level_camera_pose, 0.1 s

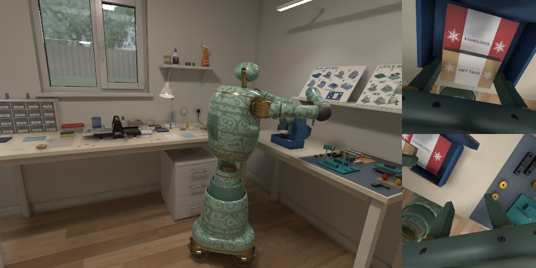R 761 284 1469, 6 99 12, 92 -1 -40, 51. L 679 386 1646, -1 100 0, 38 0 -93, 83. Base. Camera 501, 1 26 97, 100 -4 0
R690571617506599512592499460051 L670597662499600500538500407083 B500500500

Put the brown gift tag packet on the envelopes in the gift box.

L674608664500600500538500408080
